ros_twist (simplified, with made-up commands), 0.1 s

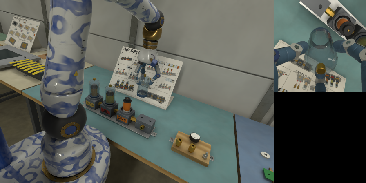R 429 -64 225, 1 0 -100, -15 99 -1, 44, tips 0 -29 146, 27 15 146, -26 15 146. Base. Camera -152 -301 510, 80 36 -48, 47 -87 13

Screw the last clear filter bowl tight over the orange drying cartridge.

twist: {linear: {x: -0.136, y: 0.121, z: 0.016}, angular: {x: 0.02, y: -0.06, z: 0.32}}
gripper: {position: 0.030}
thumb: {thumb_x: 0.000, thumb_y: 0.000, thumb_z: 0.000}
index: {index_x: 0.000, index_y: 0.000, index_z: 0.000}
middle: {middle_x: 0.000, middle_y: 0.000, middle_z: 0.000}
cmd_vel: {linear: {x: 0.000, y: 0.000}, angular: {z: 0.00}}
